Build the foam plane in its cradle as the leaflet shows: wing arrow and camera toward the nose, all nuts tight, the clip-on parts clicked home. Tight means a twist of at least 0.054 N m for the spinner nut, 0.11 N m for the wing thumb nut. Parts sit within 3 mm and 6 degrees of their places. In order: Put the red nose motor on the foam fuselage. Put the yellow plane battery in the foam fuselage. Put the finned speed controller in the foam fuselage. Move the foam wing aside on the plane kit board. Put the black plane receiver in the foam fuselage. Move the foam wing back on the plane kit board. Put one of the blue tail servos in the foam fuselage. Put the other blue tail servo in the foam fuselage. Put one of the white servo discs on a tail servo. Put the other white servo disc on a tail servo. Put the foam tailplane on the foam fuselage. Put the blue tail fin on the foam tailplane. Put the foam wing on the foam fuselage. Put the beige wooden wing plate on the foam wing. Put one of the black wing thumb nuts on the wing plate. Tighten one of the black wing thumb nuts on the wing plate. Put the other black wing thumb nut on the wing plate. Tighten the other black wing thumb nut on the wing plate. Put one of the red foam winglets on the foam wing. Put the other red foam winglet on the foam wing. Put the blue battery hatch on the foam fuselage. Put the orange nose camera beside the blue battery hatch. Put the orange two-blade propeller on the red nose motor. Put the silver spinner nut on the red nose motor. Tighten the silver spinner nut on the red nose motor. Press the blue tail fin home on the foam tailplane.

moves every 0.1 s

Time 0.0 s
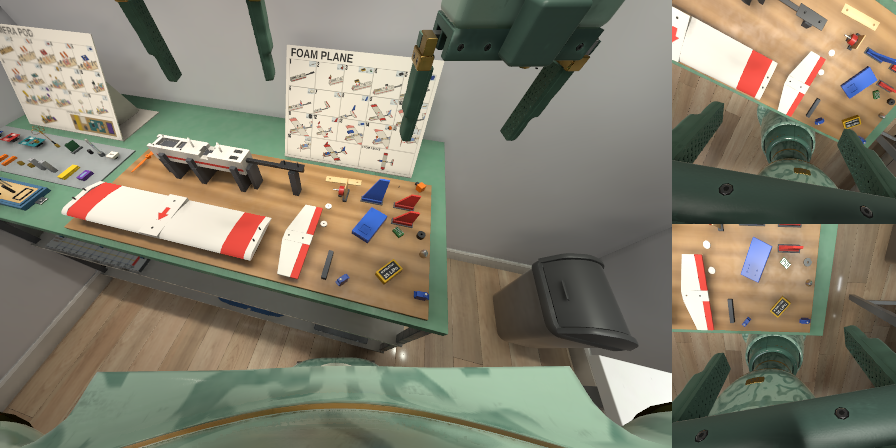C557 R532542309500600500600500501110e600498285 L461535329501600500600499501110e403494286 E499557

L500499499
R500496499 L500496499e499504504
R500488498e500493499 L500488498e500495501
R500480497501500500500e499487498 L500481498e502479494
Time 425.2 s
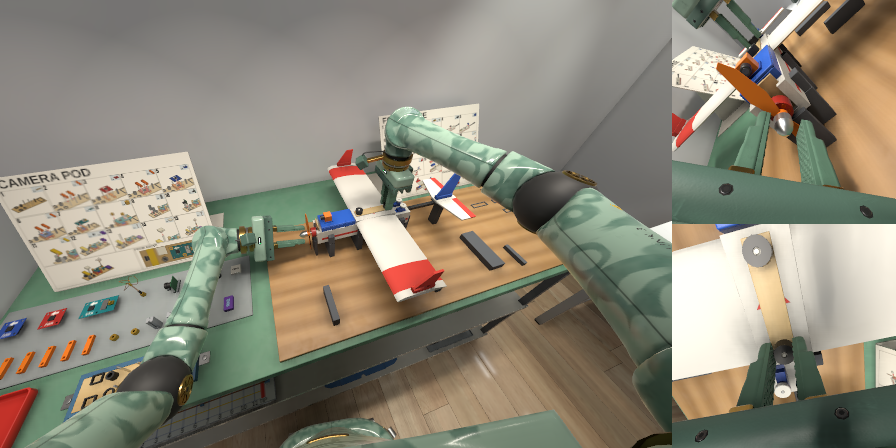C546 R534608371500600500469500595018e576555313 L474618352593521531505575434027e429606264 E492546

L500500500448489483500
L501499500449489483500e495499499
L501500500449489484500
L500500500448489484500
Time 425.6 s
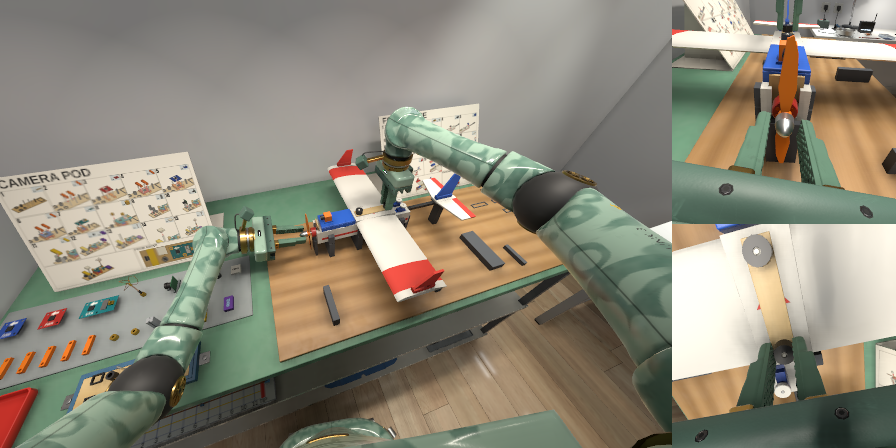C546 R534608371500600500469500595018e576555313 L474619352593521530530506405027e426605264 E492546

L500500500448488483500
L501500500449488483500
L501500500449489483500
L501499500449489483500
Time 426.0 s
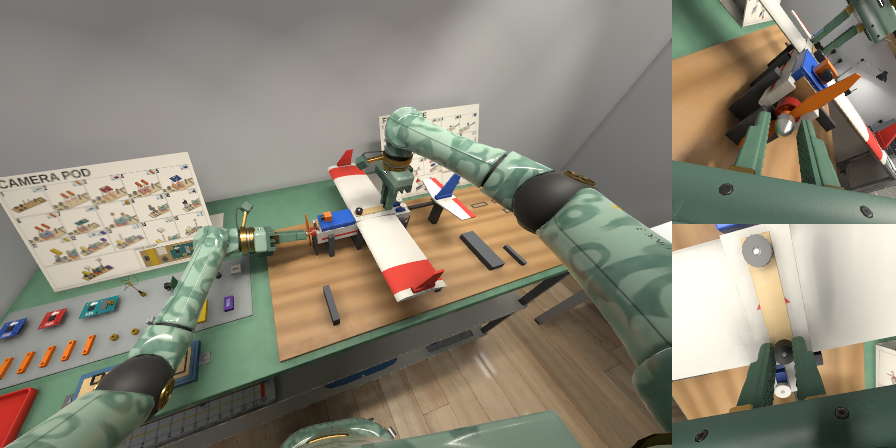C546 R534608371500600500469500595018e576555313 L474619353593521531536433435027e422604264 E492546

L501500500450489484500
L501499500459491487500
L500500500471494490500
L500500500484497494500
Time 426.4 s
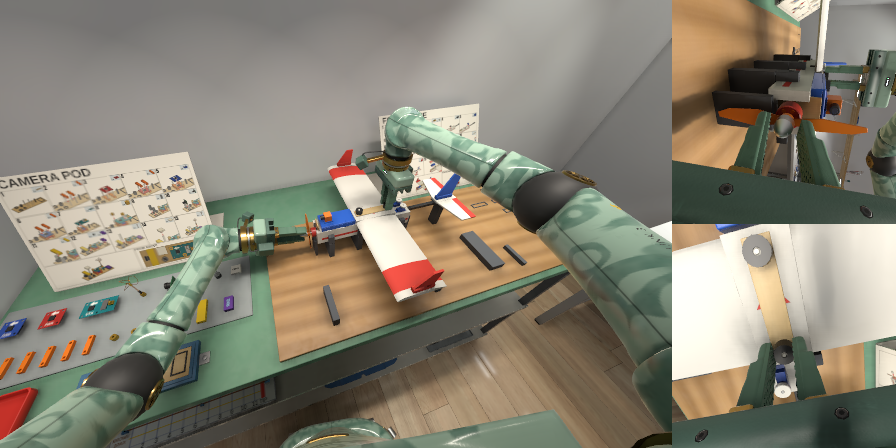C546 R534608371500600500469500595018e576555313 L475618353593521531525404490027e418603264 E492546

hold
hold
hold
L501499500500500500485
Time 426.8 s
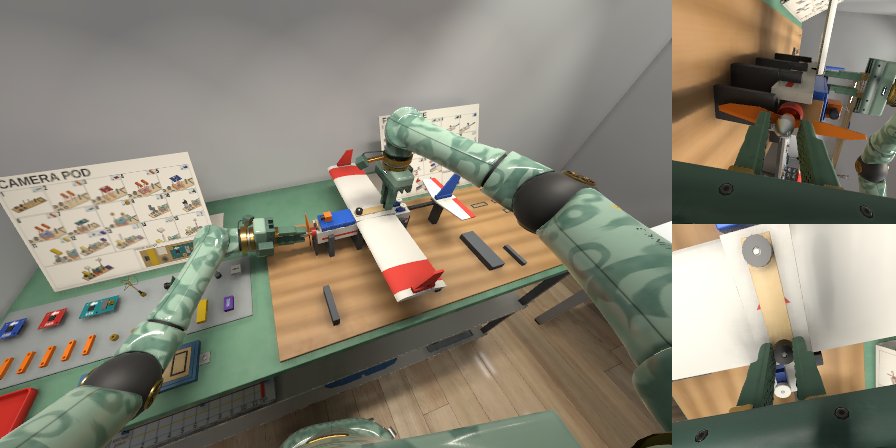C546 R534608371500600500469500595018e576555313 L475619353593521531523403495027e418603264 E492546

hold
hold
hold
L500501500506501502500
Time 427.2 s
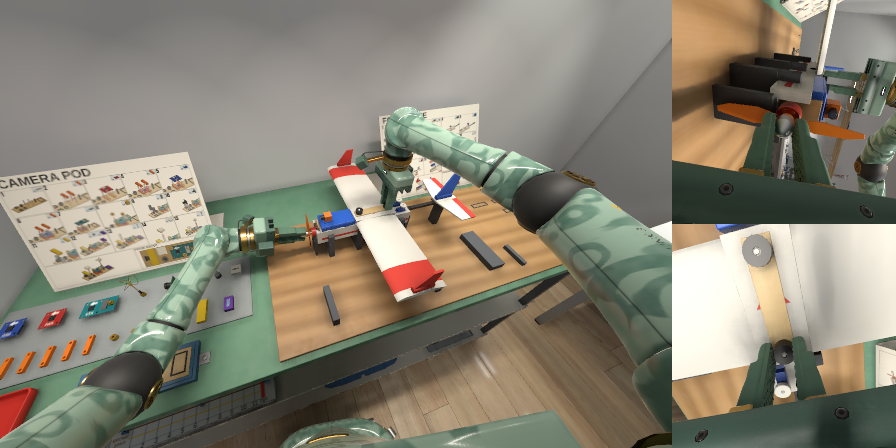C546 R534608371500600500469500595018e576555313 L475618353593520531523403494017e418603264 E492546

L500501500516503506493
L500500499529506510504
L501500499541509514500
L501500500548511516500
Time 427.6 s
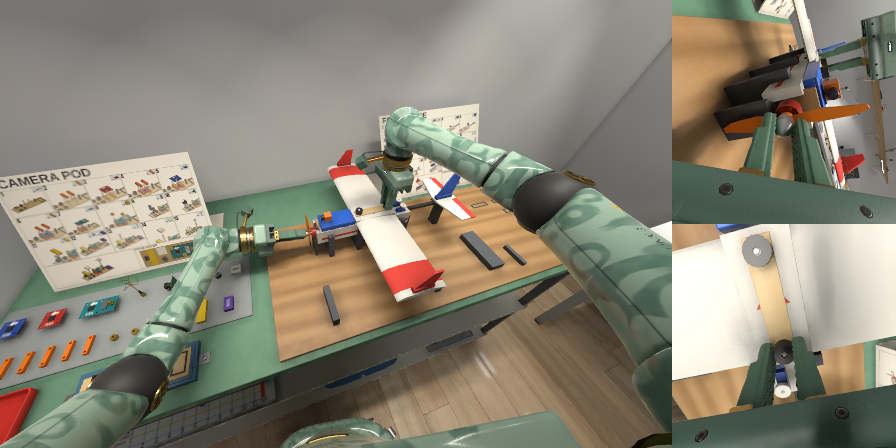C546 R534608371500600500469500595018e576555313 L475618353593520531534422448017e420604263 E492546

L500501500551512517500
L501501500552511518500e513503500
L501500501552511518500
L501499501551511517500
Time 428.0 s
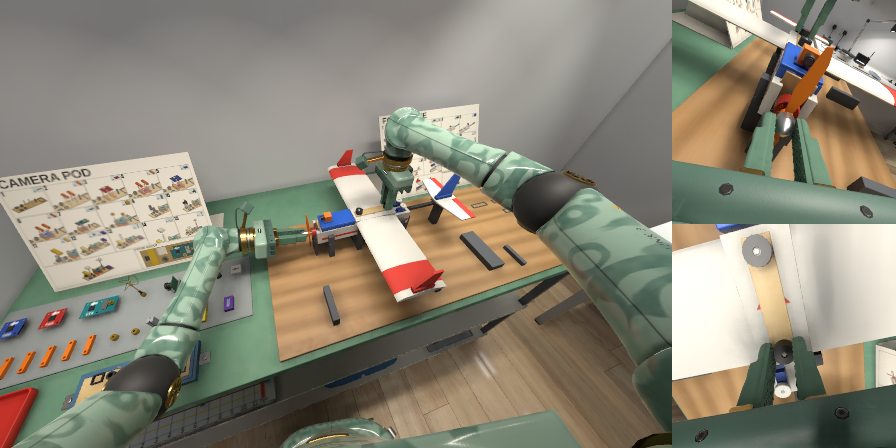C546 R534609371500600500469500595018e576555313 L475619353593521530533488406018e425605264 E492546

L501499500551511517500
L501500500552511517500
L501500500552512517500
L500500500551512517500
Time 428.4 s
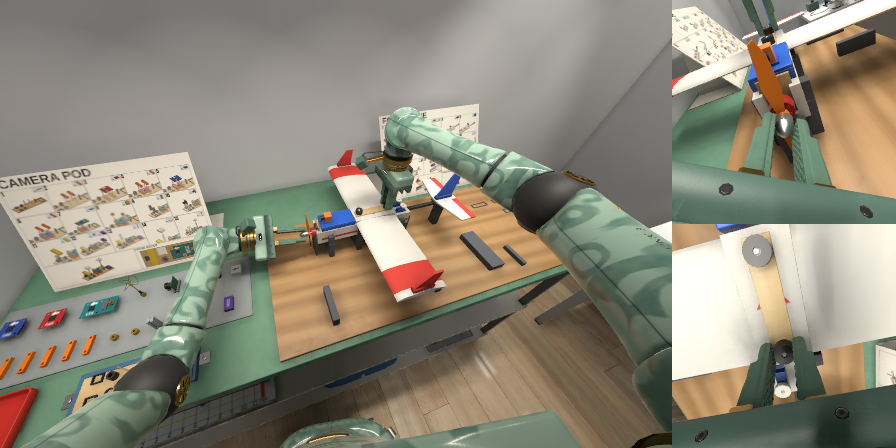C546 R534608371500600500469500595018e576555313 L475619353593521530512562422018e428605264 E492546

L501500500552511517500
L501500500552511517500
L501500500552512517500
L501500500546511516500
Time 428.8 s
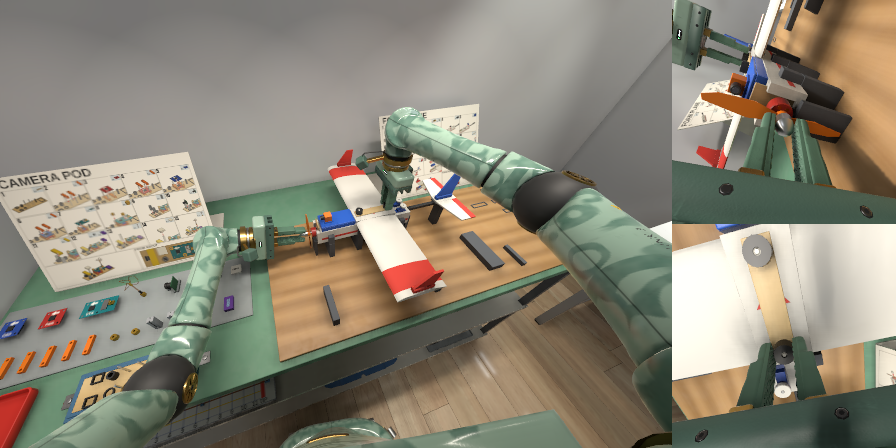C546 R534609371500600500469500595018e576555313 L475619352593520530483598487017e431606264 E492546

L501501500536508512500e508501501
L501501500523505508500
L501501501510502504500
hold
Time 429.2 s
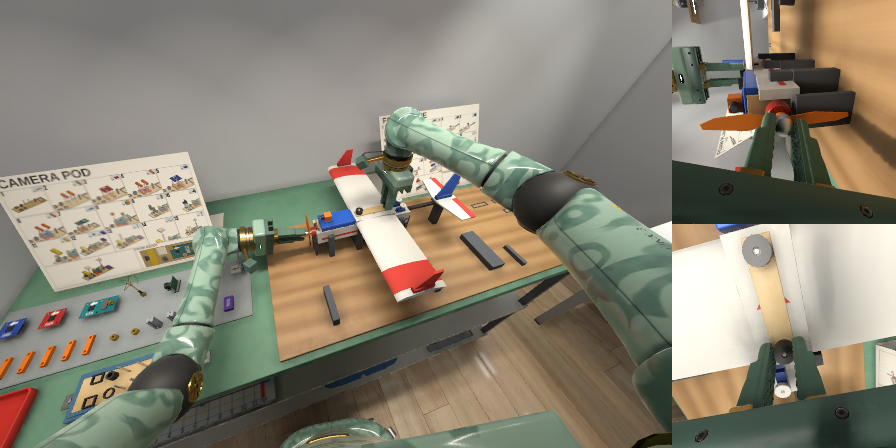C546 R534608371500600500469500595018e576555313 L475618352593520530474595515017e433606264 E492546

hold
L501500501500500501510
hold
hold
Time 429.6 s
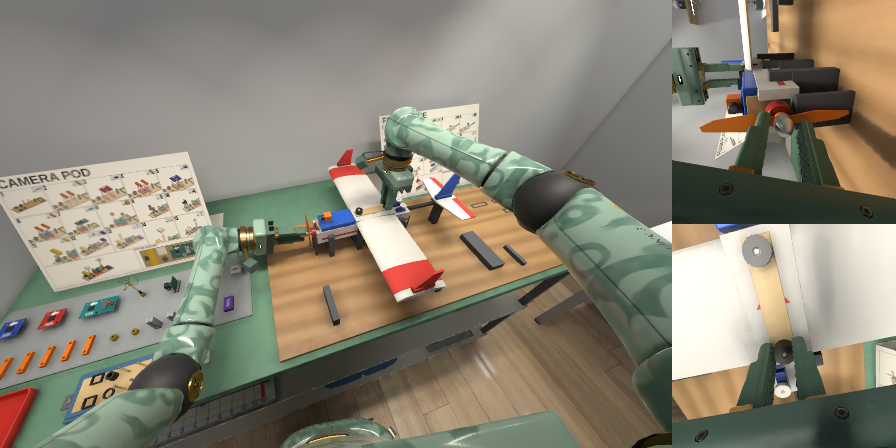C546 R534608371500600500469500595018e576555313 L475618352593521530473595516027e433606264 E492546

L501500500
L500500500498499499500
L499500500489497496500
L498500500477495492500
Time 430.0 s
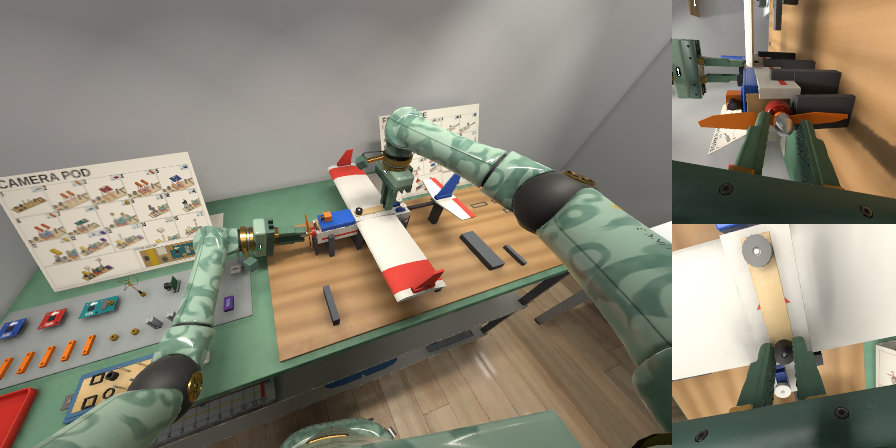C546 R534608371500600500469500595018e576555313 L475619352593521531477597504027e433606264 E492546

L499500499463492488500
L500499499453490485500
L500499500448488483500
L500500500447488483500
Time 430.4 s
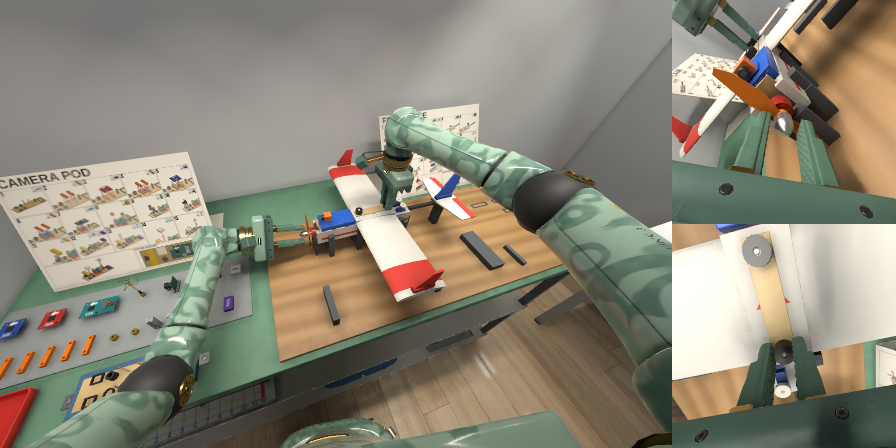C546 R534608371500600500469500595018e576555313 L474618352593521531502579439027e429606264 E492546

L501500500447488483500
L500500500447488483500e495499501
L501499500447488482500
L502500500449489483500
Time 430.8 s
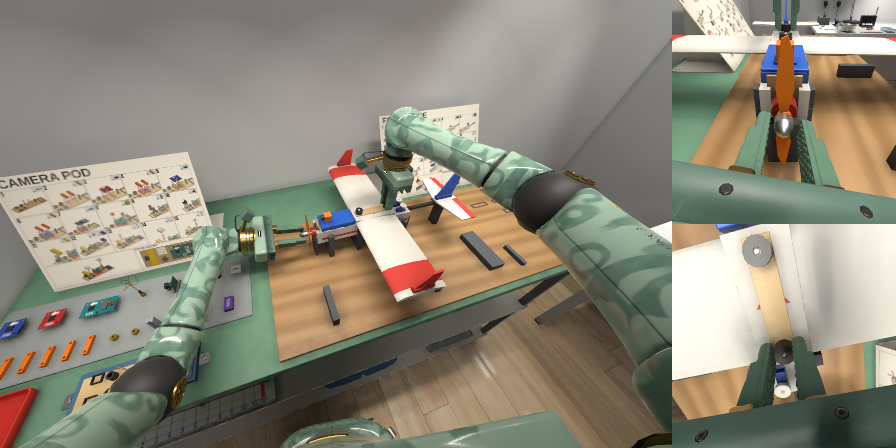C546 R534608371500600500469500595018e576555313 L475619352593521531529511405027e427606263 E492546

L501500500458491486500
L500500500470494490500
L501499500483496494500
hold
